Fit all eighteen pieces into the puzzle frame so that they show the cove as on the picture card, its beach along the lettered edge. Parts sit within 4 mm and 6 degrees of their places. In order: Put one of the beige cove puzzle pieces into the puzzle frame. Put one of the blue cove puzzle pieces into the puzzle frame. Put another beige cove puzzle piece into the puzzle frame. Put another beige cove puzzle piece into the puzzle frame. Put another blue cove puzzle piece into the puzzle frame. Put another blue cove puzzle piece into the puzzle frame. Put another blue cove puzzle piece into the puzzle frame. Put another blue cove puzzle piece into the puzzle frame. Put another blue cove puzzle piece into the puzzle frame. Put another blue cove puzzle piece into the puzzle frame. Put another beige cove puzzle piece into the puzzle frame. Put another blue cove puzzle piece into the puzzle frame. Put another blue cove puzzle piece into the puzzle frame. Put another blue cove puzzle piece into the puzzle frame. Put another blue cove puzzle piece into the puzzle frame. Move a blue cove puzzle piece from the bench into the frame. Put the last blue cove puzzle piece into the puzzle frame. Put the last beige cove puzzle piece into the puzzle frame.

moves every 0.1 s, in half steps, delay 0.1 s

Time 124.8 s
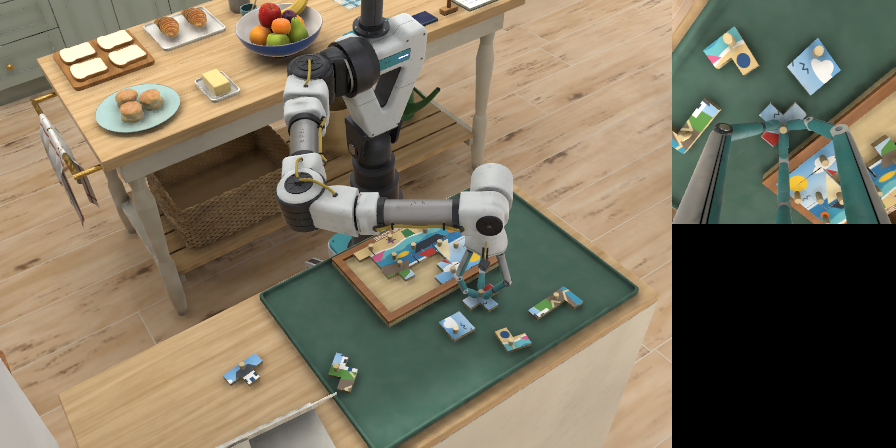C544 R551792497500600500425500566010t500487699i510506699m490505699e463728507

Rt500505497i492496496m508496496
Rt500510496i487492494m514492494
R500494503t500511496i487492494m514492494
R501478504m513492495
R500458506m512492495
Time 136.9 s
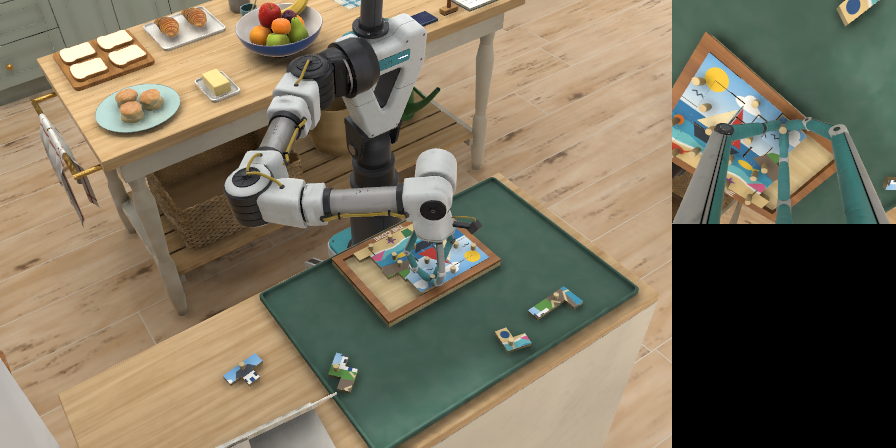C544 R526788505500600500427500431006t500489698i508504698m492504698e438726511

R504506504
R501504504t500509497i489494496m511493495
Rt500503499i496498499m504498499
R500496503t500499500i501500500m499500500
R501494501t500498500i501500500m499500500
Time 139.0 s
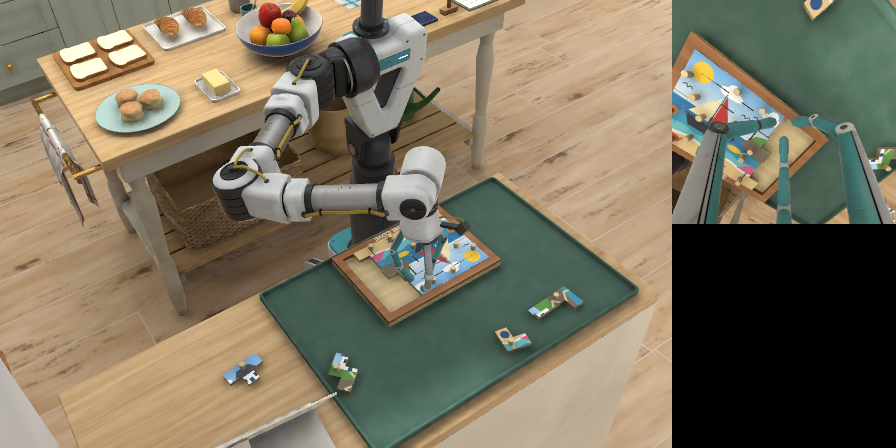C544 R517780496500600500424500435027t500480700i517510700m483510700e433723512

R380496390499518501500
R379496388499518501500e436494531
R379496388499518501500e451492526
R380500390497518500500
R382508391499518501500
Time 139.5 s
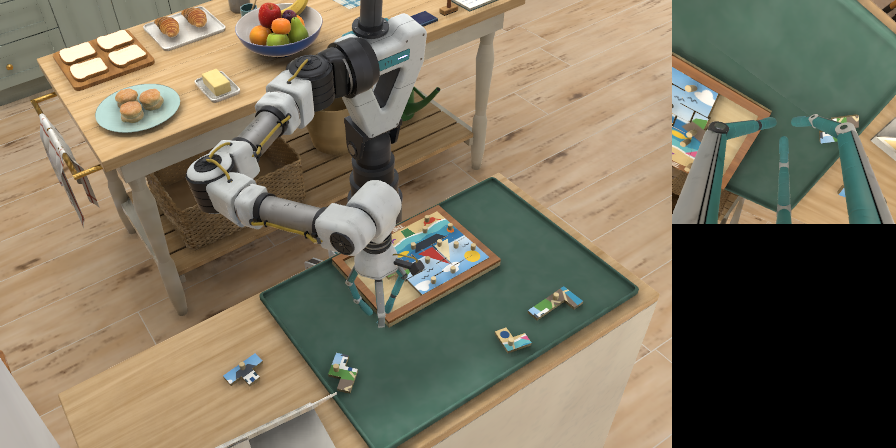C544 R494780473500600501417500445027t500480700i517510700m483510700e420722518

R393518400499516501500
R410530417499514501500
R435532440497510500500
R460530466
R480520484
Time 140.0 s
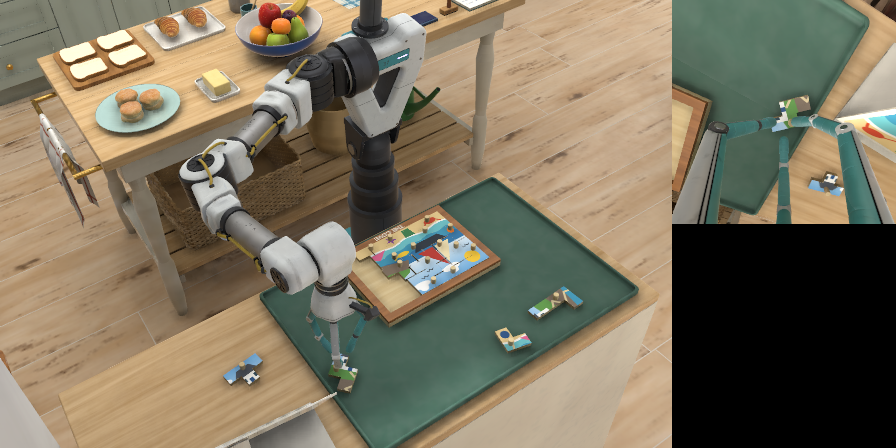C544 R475785455500600501412501453027t500480700i517510700m483510700e416723520

R493510495499502501500
hold
R500498503
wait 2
R503508503t500503499i496498499m504498499
R503518503t500508498i490495497m510495497
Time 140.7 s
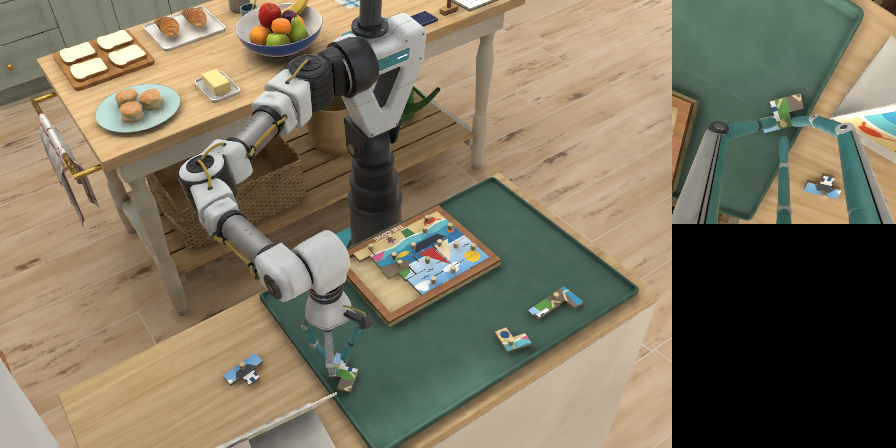C544 R473787453500600500411500454027t500480700i517510700m483510700e415724521

R503526503t500501500i499500500m501500500
R503524503t500503499i496498499m504498499
R501518501t500499501i501501501m499500501
R500512503t500501500i499499500m501499500
Rt500504499i494496498m506496498
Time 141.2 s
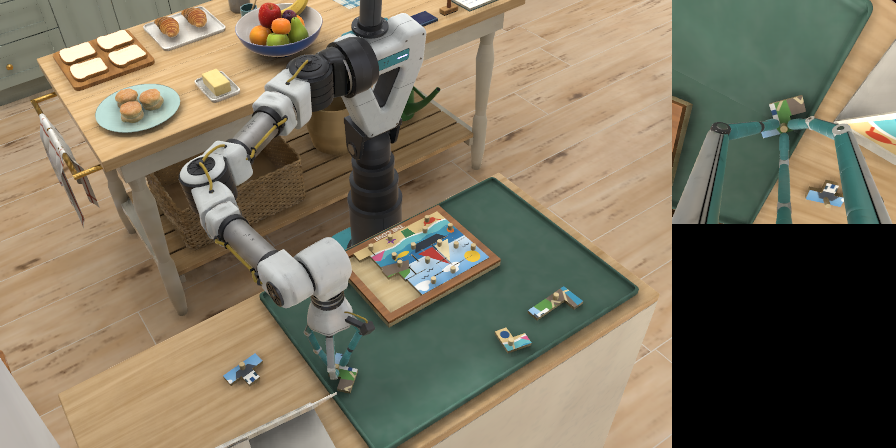C544 R474792453500600500411500454015t500485699i511507699m489507699e415725521

Rt500503501i498498501m502499501
Rt500502501i498499501m502499501
Rt500501500i498499500m502499500
Rt500505497i491495496m509494496
Rt500510495i485491492m515491492
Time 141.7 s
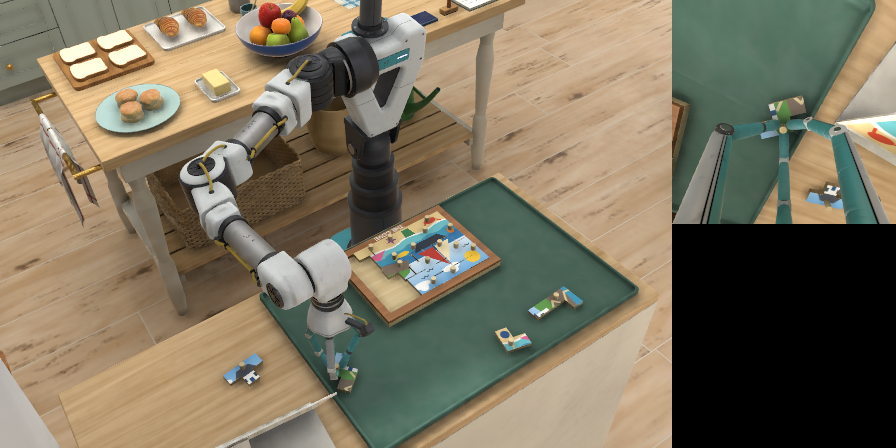C544 R474792453500600500411500454010t500488699i509505699m491506699e415725521

Rt500510496m514492494
R503494503i487493494
R503476503
R503454503
R505434512500508500500
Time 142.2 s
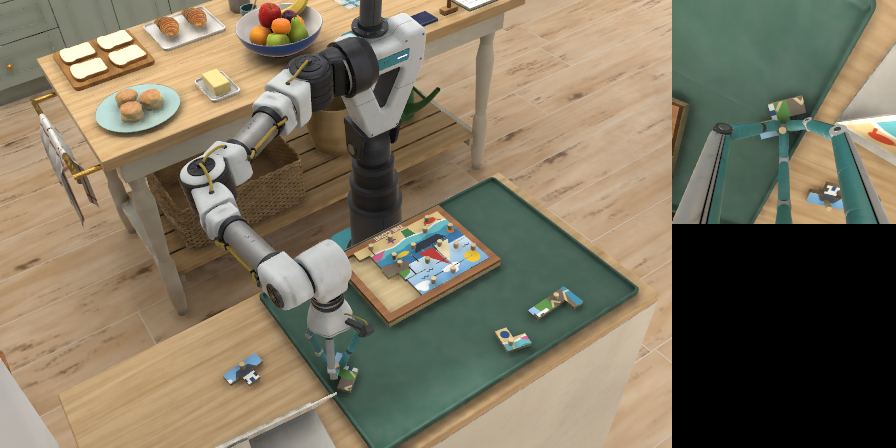C544 R474792453500600500411500454007t500488698i508504698m492504698e415725521

R510428520500520500500
R521436538500540500500
R531450555500560500500
R544468571500580500500e491492505
R550482584500594500500e490494507
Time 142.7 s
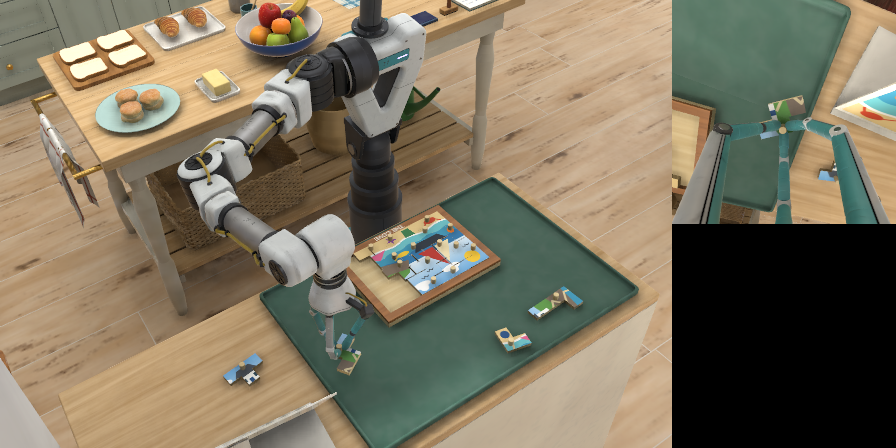C544 R476780457500600500404500471007t500488698i508504698m492504698e415722521

R554492592500604500500
R557496595500608500500
R557498595501608499500
R557498595501608499500
R557498595501610499500
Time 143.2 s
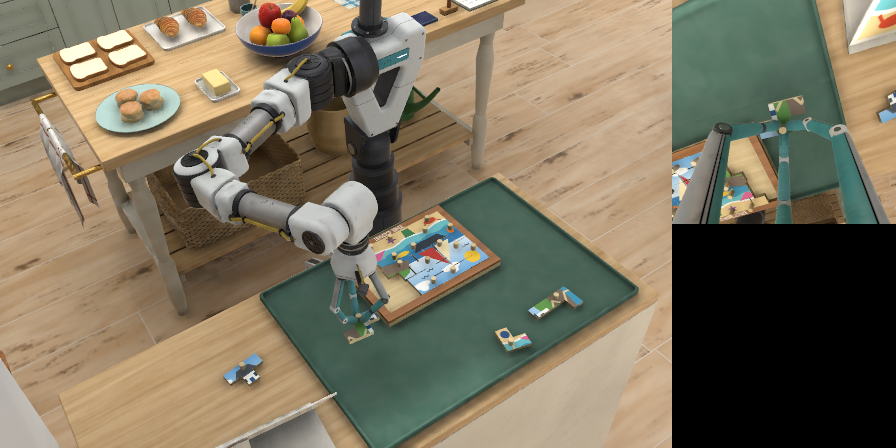C544 R487778475500600499408500539007t500488698i508504698m492504698e413722522

R555496596501610499500
R557498595501610499500e512498492
R557498595501608499500
R555498593501608499500
R553498590501604499500
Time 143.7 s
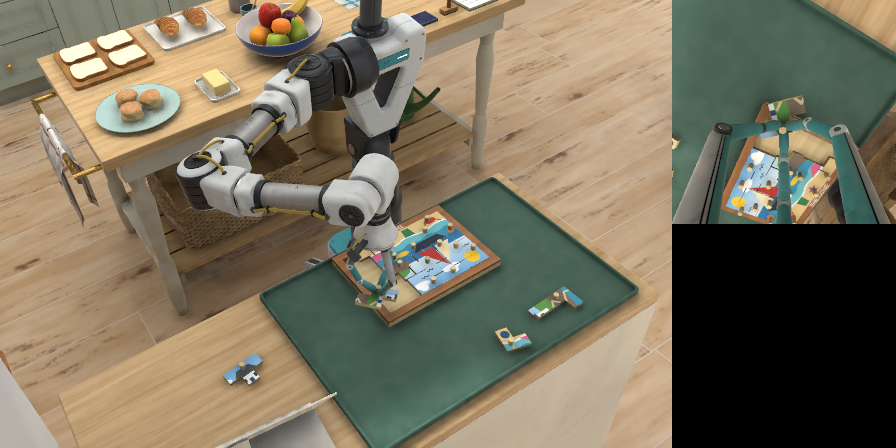C544 R499778495500600499466501594007t500488698i508504698m492504698e416722520

R545504578503590500500
R537514564501572501500
R525526542501548501500
R514534525500528500500
R506534513i488492495m513492494
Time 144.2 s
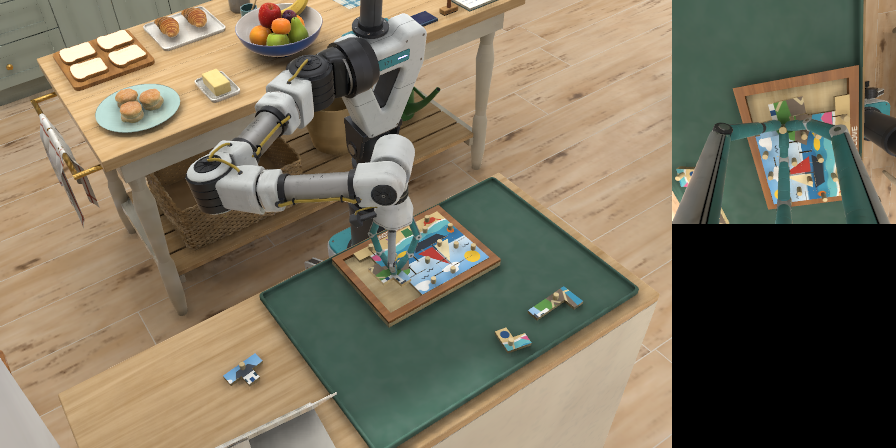C544 R506781508500600500516501599007t500488698i508504698m492504698e420723518

R503528506
R501518504
hold
hold
hold
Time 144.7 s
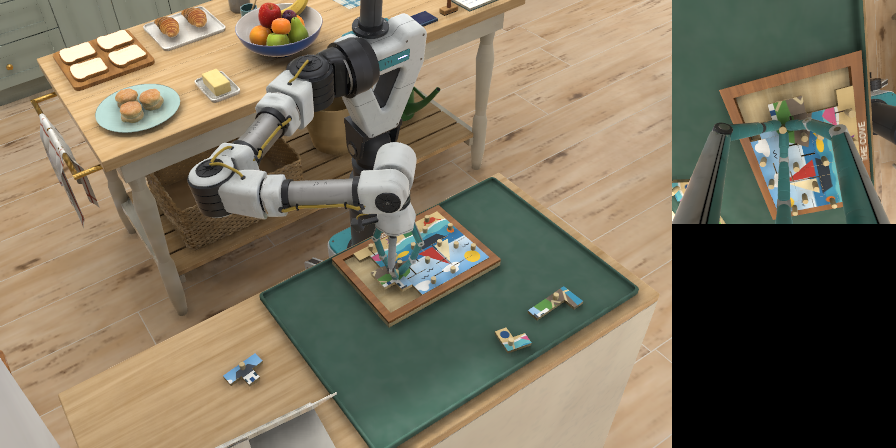C544 R507786509500600500522500598007t500488698i508504698m492504698e420725518

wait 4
R501498504
R501502504
R503506506
R501510504
R503510506
R505508509
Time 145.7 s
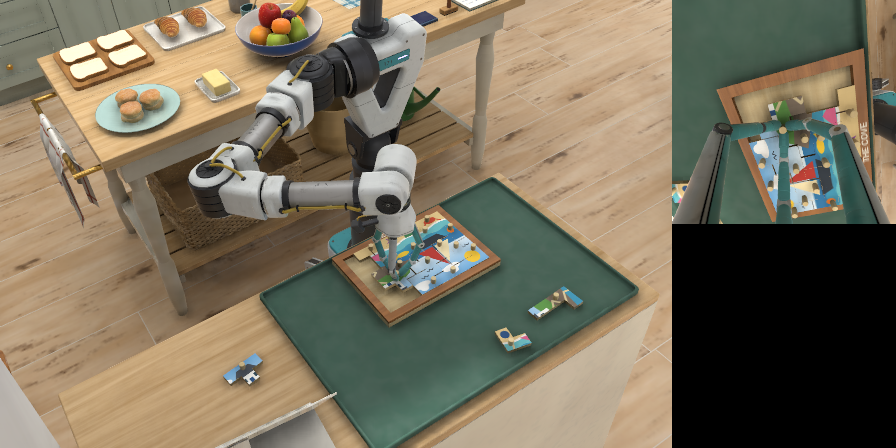C544 R507788509500600500522500598007t500488698i508504698m492504698e420725518

R508506512
R507504510
R504506507t500508498i489493495m512493495
Rt500504499i495497498m505497498
R503500503t500500499i500501500m500501500
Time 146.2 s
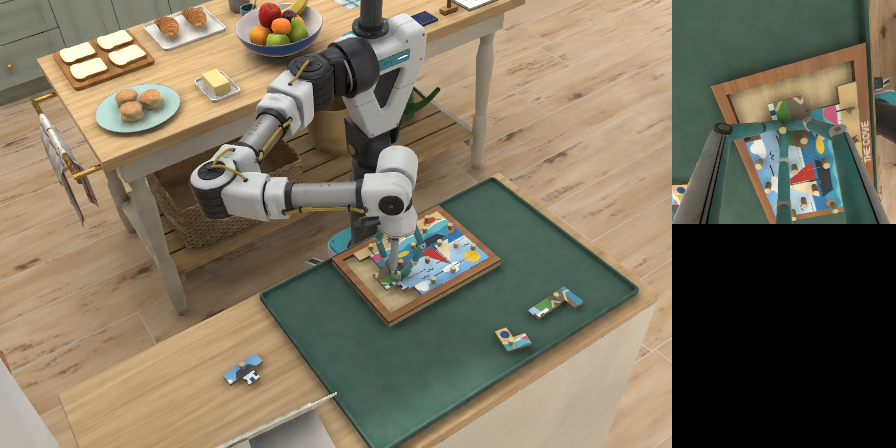C544 R508789510500600500522500598007t500488698i508504698m492504698e420726518

R503494503t500499500i501501500m499501500
R503492503t500499500i501501500m499501500
R500492503t500498500i502501500m498501500
Rt500496500i503502500m497502500
Ri503502500m496502500
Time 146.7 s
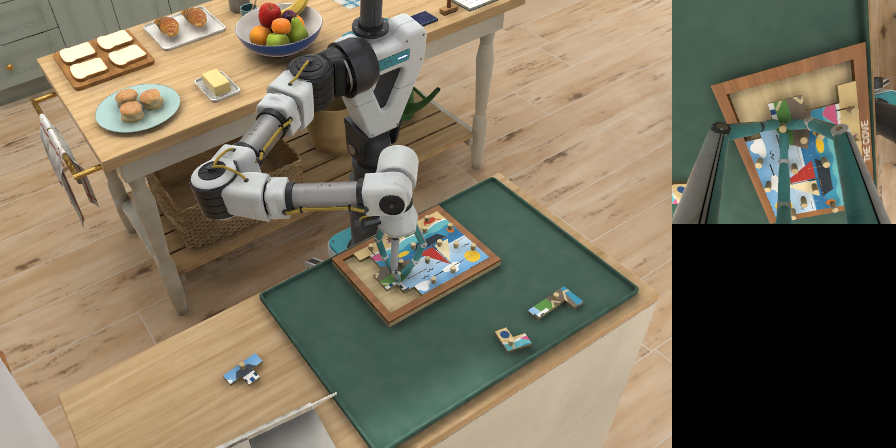C544 R508789510500600500522500598014t500484698i511506698m489506698e421726518

Rt500498501i505503501m495503501
Rt500499501
Rt500498501i503502501m497502501
R501492501i502501501
R501480501m498501500
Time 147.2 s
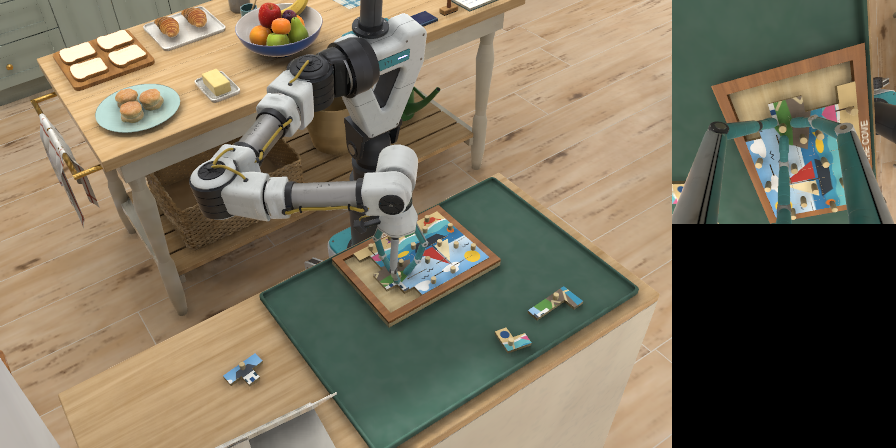C544 R508789510500600500522500598024t500481699i516509699m484509699e420726518

R499466501
R489454497500502500500
R471452486500504500500e472480514
R443458468500508500500e452484528
R417468451500512500500e430488542
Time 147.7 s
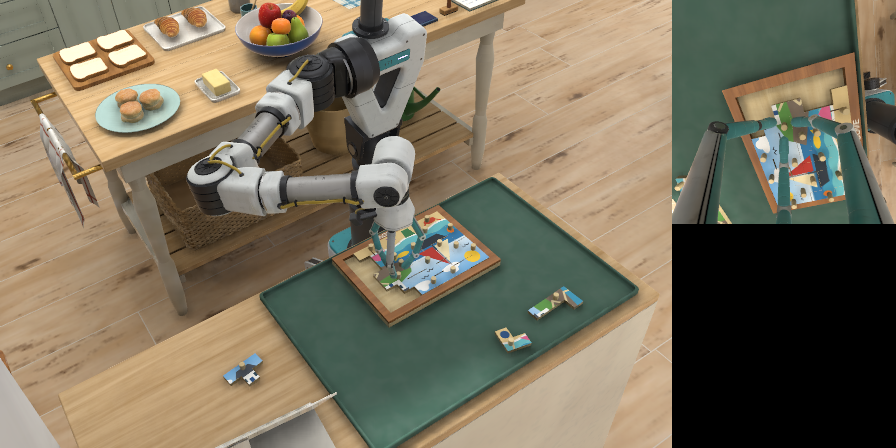C544 R506782509500600500523500597026t500481699i517509700m483510699e419724518

R392480436500514500500e417492554
R377490425500516500500
R368496420500516500500
R365496417500518500500
R362496417499518501500
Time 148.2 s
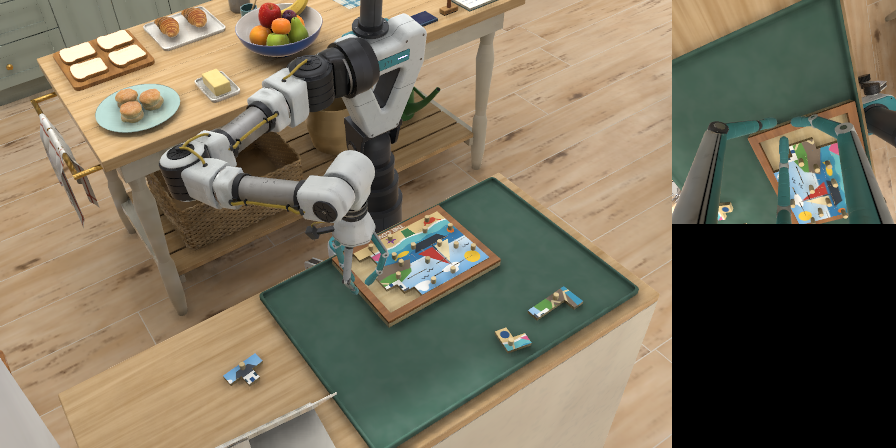C544 R483779494501600500533499594026t500481699i517509700m483510699e404722528

R362496417499518501500
R362496417499518501500
R364496419499518501500
R362498417499518501500
R364500419499518501500
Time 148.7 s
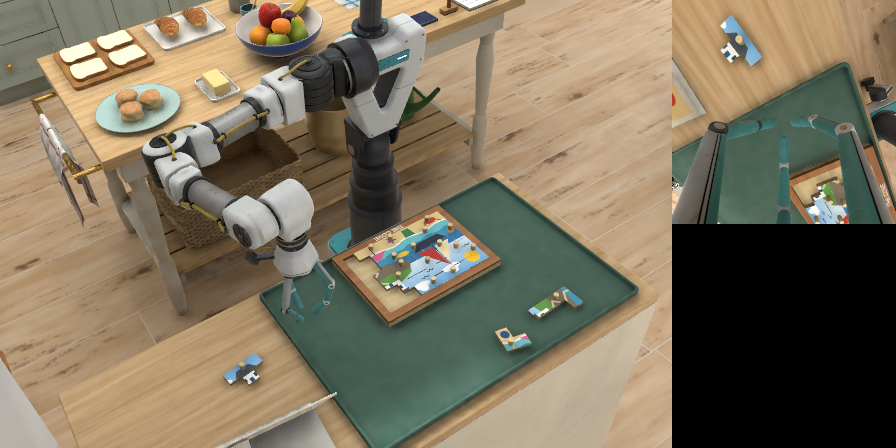C544 R456779477501600501545499590026t500481699i517509700m483510699e394722538

R366508419499518501500
R375520425499518501500
R394534437499514501500
R419542452497510503500
R446540471497506503500
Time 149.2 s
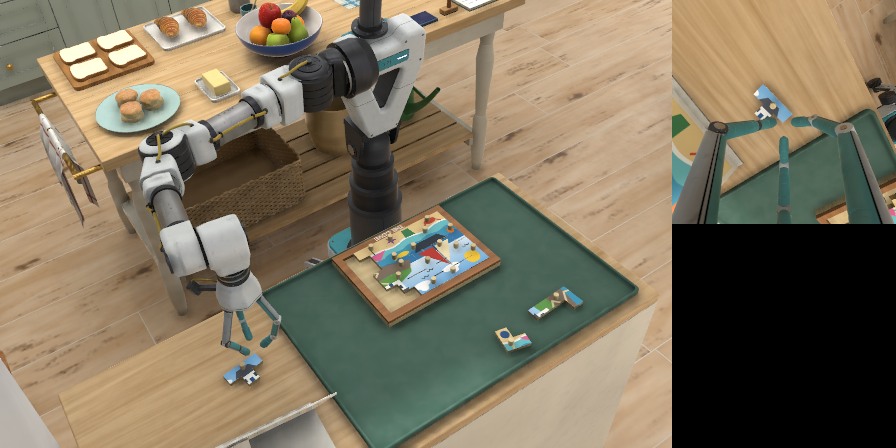C544 R431783461501600501555499584026t500481699i517509700m483510699e391722540

R470532484
R487518495499502501500
hold
hold
hold
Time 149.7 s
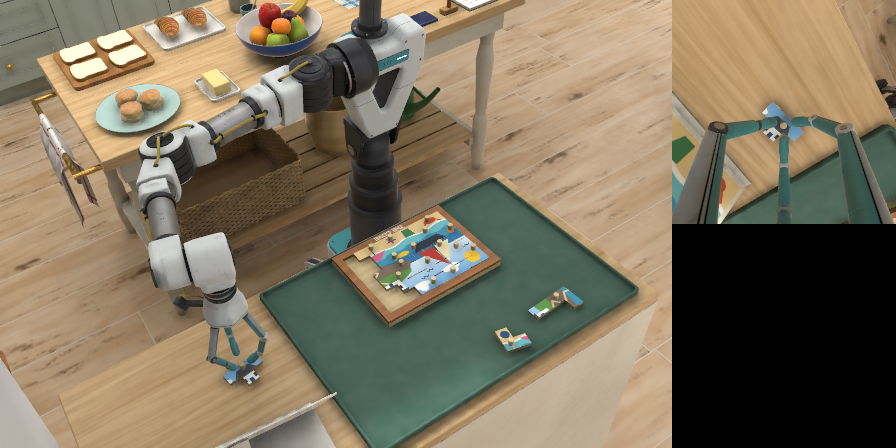C544 R426789458500600500556500583026t500481699i517509700m483510699e391723540

R501508501t500501500i499500499
R501518501t500502500i496498499m502499500
R503524503t500506498i491495497m508495498
R503524503t500504500i497498500m503498500
R503518503t500503501m503499501
R501512501t500501500i498499500m502499500
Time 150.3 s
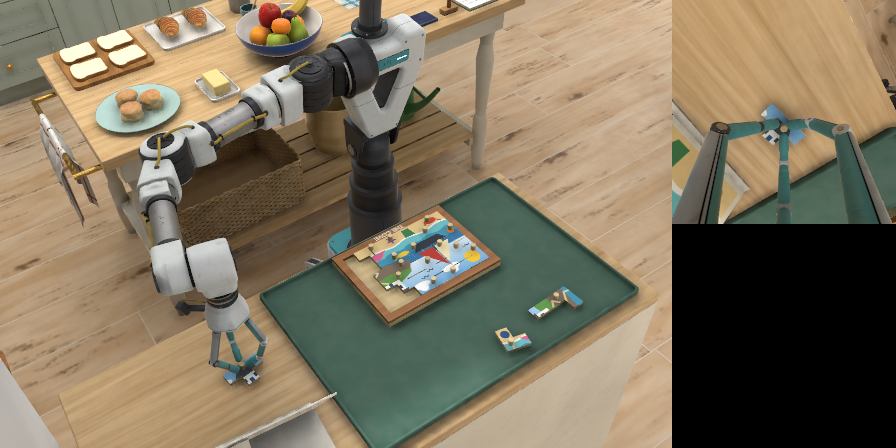C544 R426792457500600500556500583014t500486698i510506698m488507698e391723541

Rt500501501i500500501m501500501
Rt500504500i497499501m504498500
Ri498499501
R501500504t500505500i496498500m504497500
Rt500501500i499500500m501499500
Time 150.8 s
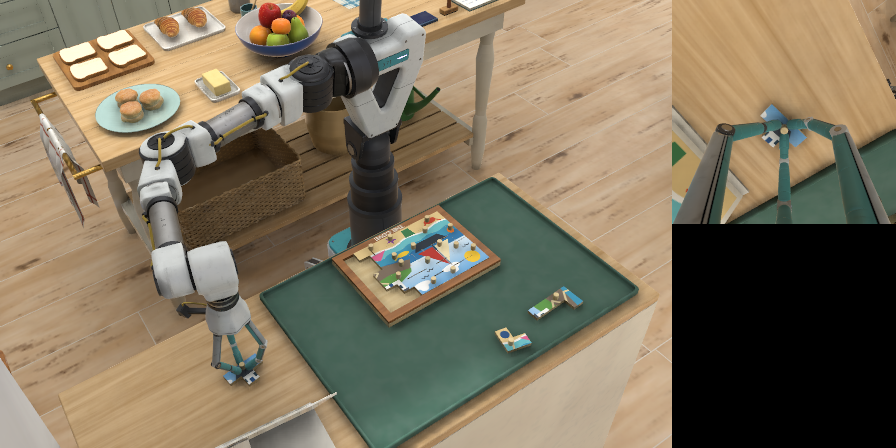C544 R426794457500600500556500583010t500489700i510506700m490506700e391724540

Rt500505498i493496497m507496497
Rt500511495i487493494m513492494
R500496503t500514494i483490492m517490492
R500476503
R503450503i484491493
R511426506500492500500t500512496
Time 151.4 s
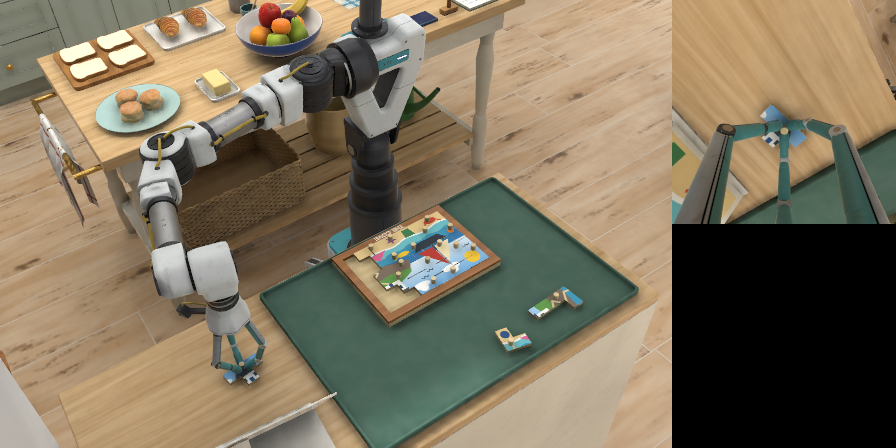C544 R426793457500600500556500583006t500491698i508505699m491505699e391723541

R522416512500480500500
R541426522500458500500
R562442530500438500500e508490488
R582464539500416500500e510492488
R597480544500402500500
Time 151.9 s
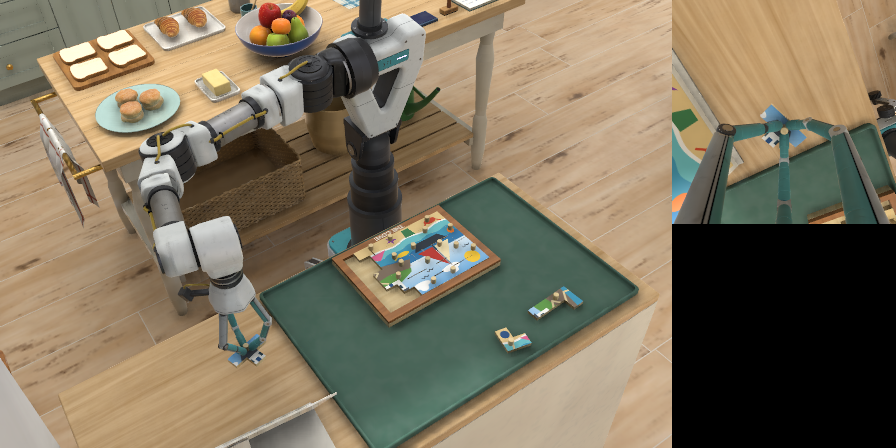C544 R431780460500600500540500592006t500491699i508505699m491505699e392722540

R605490550500392500500
R608496550500388500500
R610496552500388500500
R610496552500388500500
R611496550500388500500
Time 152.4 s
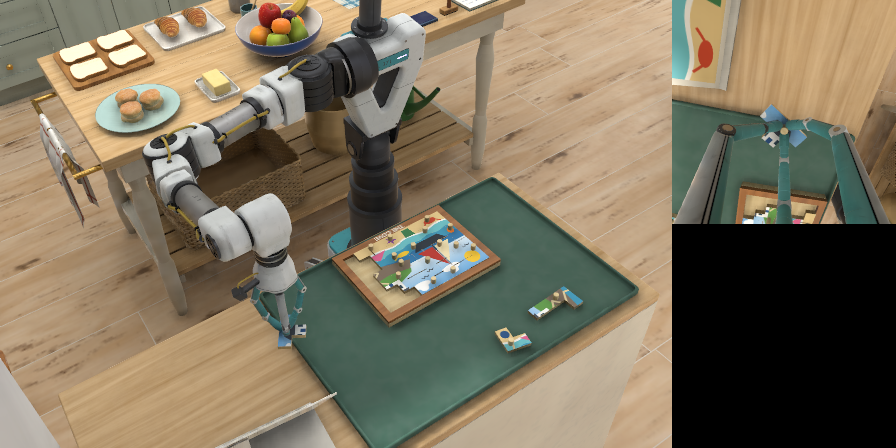C544 R451778469500600500469500595006t500491699i508505699m491505699e395722536

R611498550500388500500e533498467
R611498550501388499500
R610496552501388499500
R610496552501388499500
R610498552500386500500
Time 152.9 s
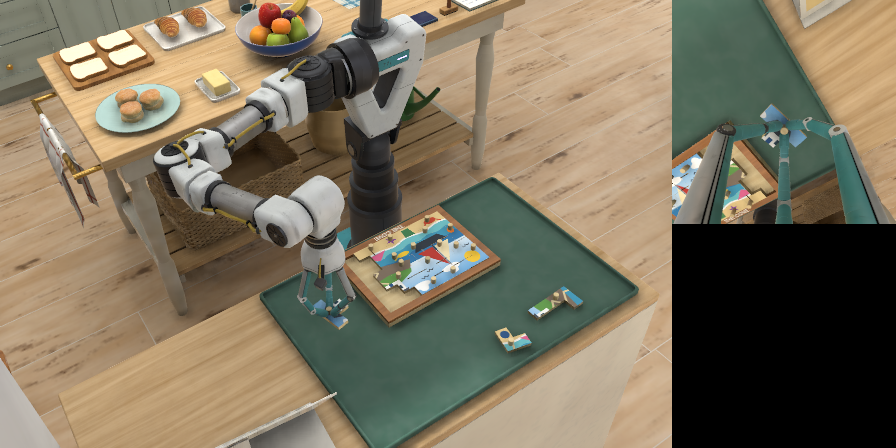C544 R474778478500600500411500545006t500491699i508505699m491505699e402721530

R610498552500386500500
R608498550500388500500
R607496549501390499500
R603498547501394499500
R590506542501408499500
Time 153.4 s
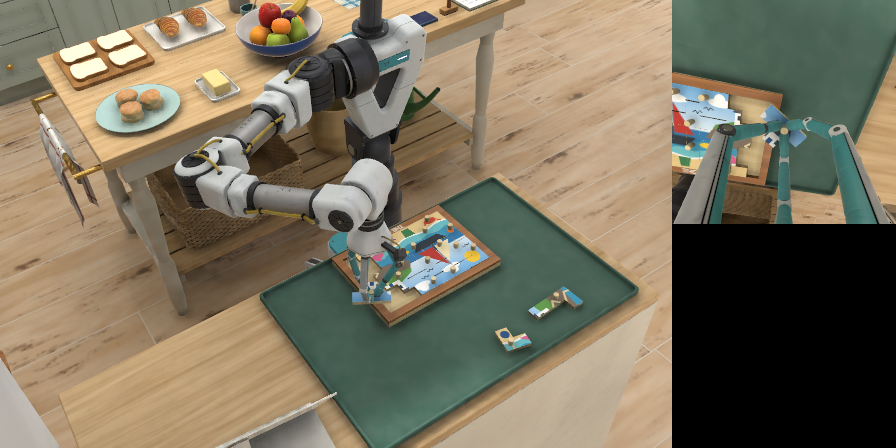C544 R495778488500600500405500469006t500491699i508505699m491505699e415722521

R572516534499426499500
R547528525499452499500
R526536514499472499500e510508496
R511536509
R504530504
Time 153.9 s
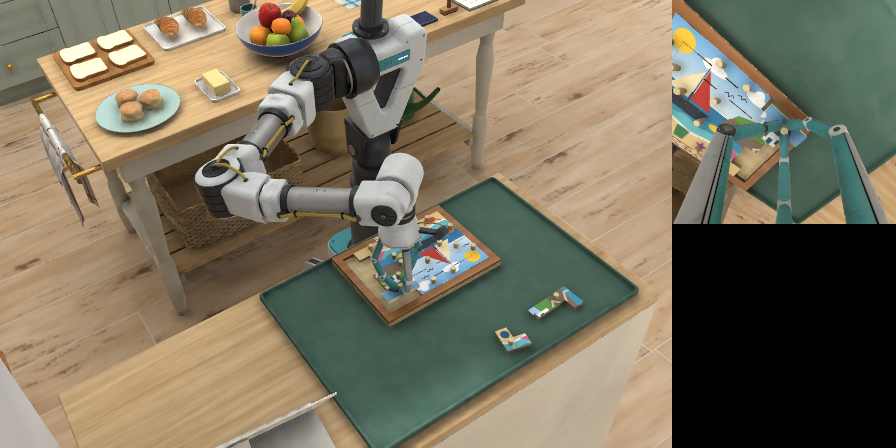C544 R509782494500600500430500428006t500491699i508505699m491505699e424724516

R501520504
Ri483492493m517490493
hold
hold
hold
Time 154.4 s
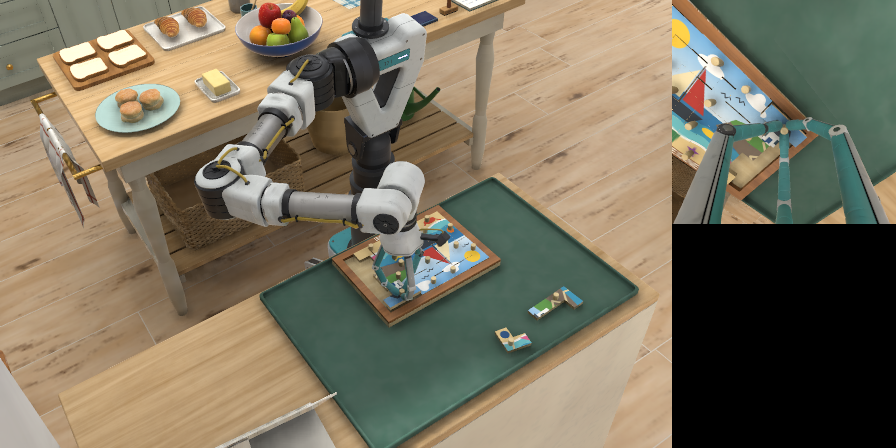C544 R509786495501600500432500427006t500491699i508505699m491506699e423725516

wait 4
R501500501
R501502501
R501506501
R503506503500502503500
R504506502
R506506503
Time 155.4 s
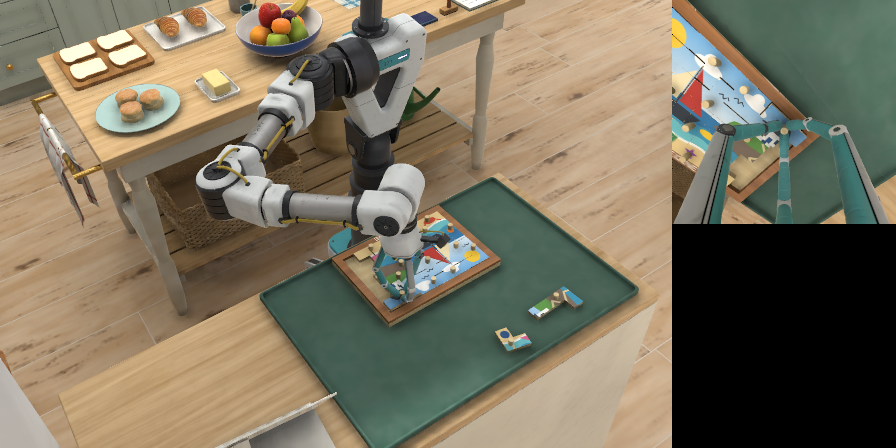C544 R509787494500600500431500427006t500491699i508505699m491506699e424725516

R504506502500500500500
R503506503
R501504504
R501502504t500506498i492496497m509495497
Rt500499500i500500501m500500501
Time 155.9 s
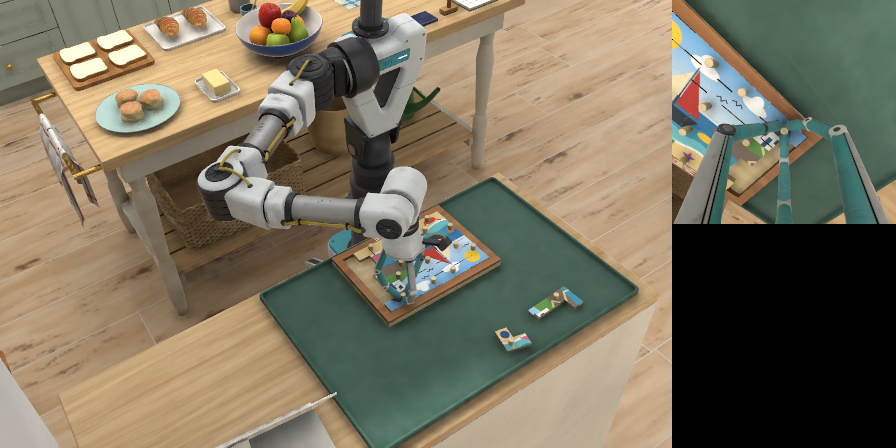C544 R510789494500600500431500427006t500491699i508505699m491506699e424726516

R500496503i501500500m499500500
R500492503t500499500i501501500m499501500
Rt500498500i501501499m498501499
R501492501t500497500i502501500
Rt500493500i506503500m494503500
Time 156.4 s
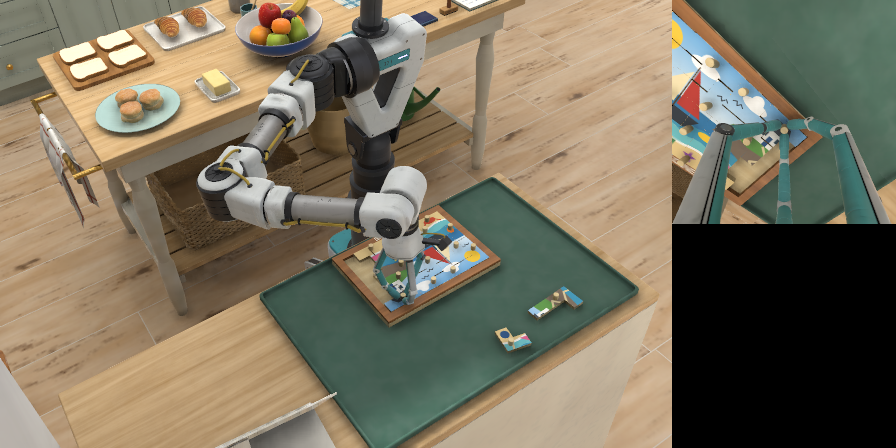C544 R510789494500600500431500427013t500487699i511506699m489507699e424725516

Rt500493500i506503500
hold
Ri502501500
R501496504
R501484504
R503472503
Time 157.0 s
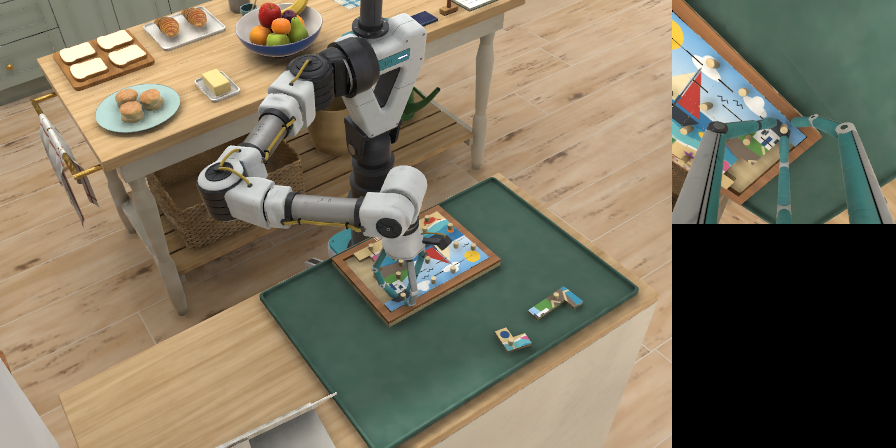C544 R510788494500600500431500427026t500481699i517510699m483510699e424725516

R515458502500506500500
R534454502500514500500
R568460500500530500500
R602468499500546500500
R636480498500560500500
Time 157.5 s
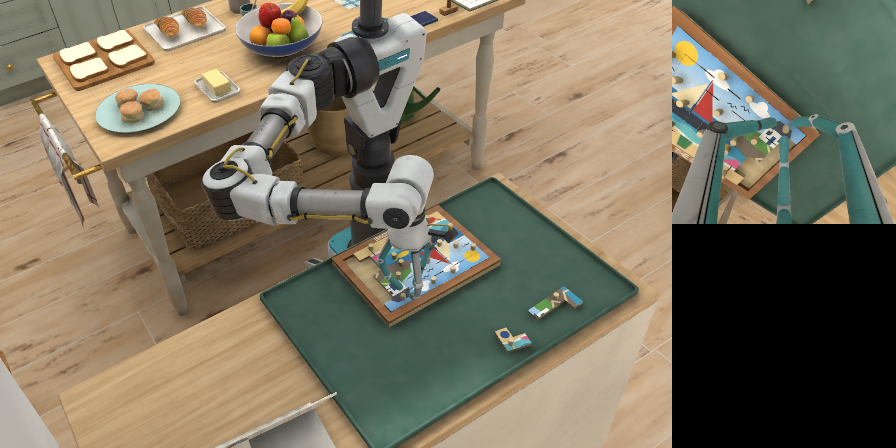C544 R514782494500600500426500432026t500481699i517510699m483510699e429723514

R660488497499570501500
R674494498499578501500
R680496498497580500500e669490484
R681498497497582500500e670488496
R679498497497582497500
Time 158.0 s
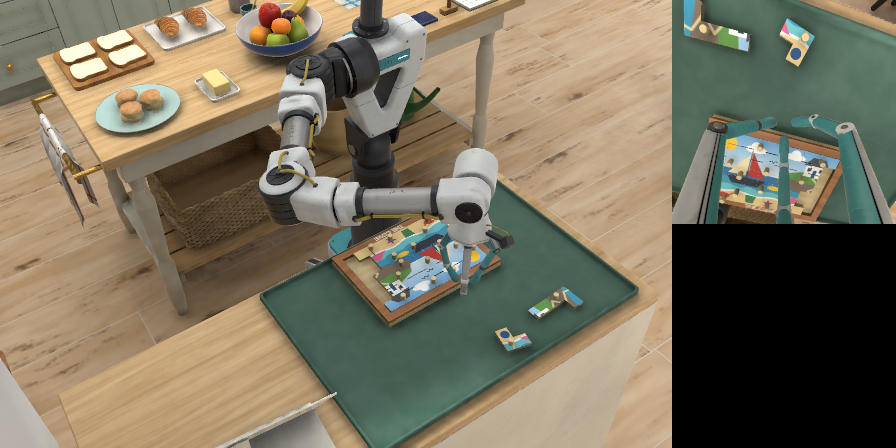C544 R545780493499600501404499474026t500481699i517510699m483510699e460722507

R676506497497580497500
R669514498496576498500
R647524498497566500500
R616532500497552500500
R575532499499536499500
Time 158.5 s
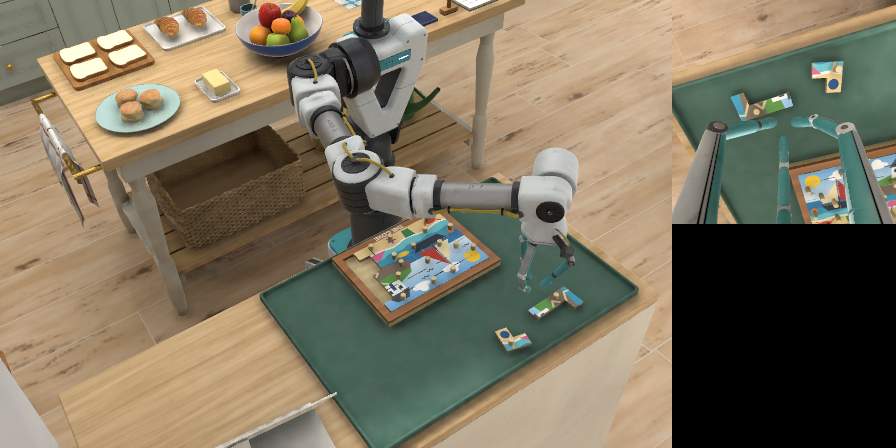C544 R582782492499600501405499531026t500480699i517510699m483510699e499721514

R543528499497520497500
R520518501497510497500
hold
hold
hold
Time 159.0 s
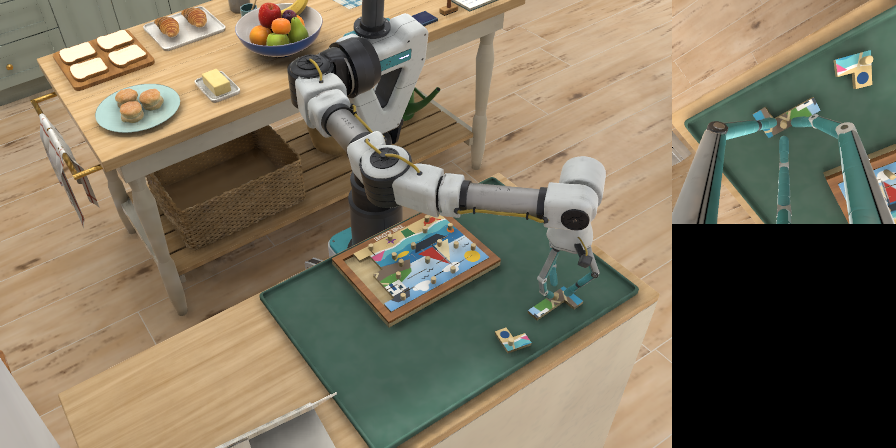C544 R590787492500600500409500542026t500480699i517510699m483510699e504722516

hold
R498508504t500501500i499500500m501499500
R498518504t500502500i496498499m505497499
R498526504t500501500i499499500m502499500
R500526503t500503500i497498500m503498500
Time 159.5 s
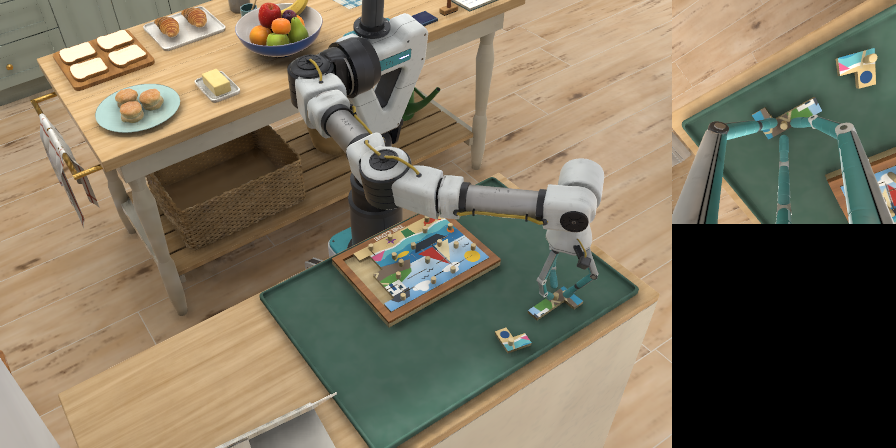C544 R590789492500600500409500542021t500482699i515509699m486508699e504723515

R500518503t500503501
R500512503t500503501i497498501m504498501
Rt500504500i497498500m504498500
Rt500506500i496498500m504497500
Ri496498500m505497500
